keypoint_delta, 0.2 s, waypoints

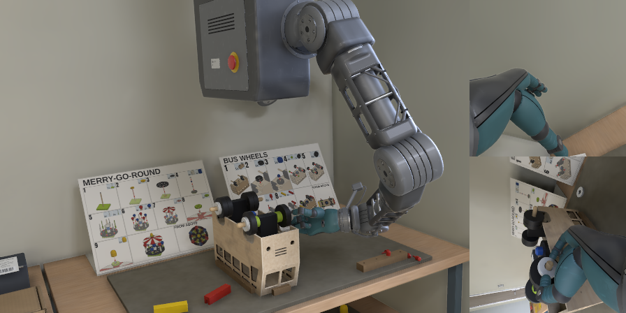R 112 398 1205, -91 -27 -32, -42 50 76, 19, tips 17 24 106, 17 70 108, 7 44 65, -10 42 58. L 406 37 1624, 0 100 0, -89 0 -45, 96, tips 15 12 123, 21 -106 124, 4 -106 125, -13 -107 122. Base. Camera 589, -1 19 98, 100 6 0

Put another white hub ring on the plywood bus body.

R495500498495507511507493489t500503499i500497499m500500500r500500500 L500501500 B500500500
